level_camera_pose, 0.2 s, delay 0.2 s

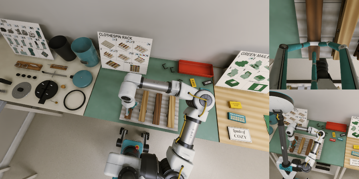R -43 747 136, -2 100 -9, 75 -4 -66, 33, tips 0 -23 199, 19 12 199, -20 12 199. Base. Camera 1634, 0 93 36, 100 0 0
R489687284498600491575496434033t500500500i500500500m500500500 B500500500

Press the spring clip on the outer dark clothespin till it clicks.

R489690284498599490575495434035t500499501i502499502
